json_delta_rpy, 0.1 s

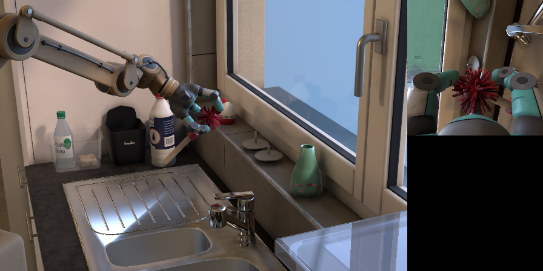R 746 -345 313, 26 -77 -58, -11 57 -81, 57, tips 0 -38 119, 35 20 119, -33 19 119. Camera -822 -1145 907, 83 44 -35, 46 -89 -3

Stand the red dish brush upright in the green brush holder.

{"arm": {"position": {"x": -5.3, "y": -15.1, "z": 18.6}, "rotation": {"roll": -3.7, "pitch": -1.5, "yaw": -1.1}, "grip": 0.32}}
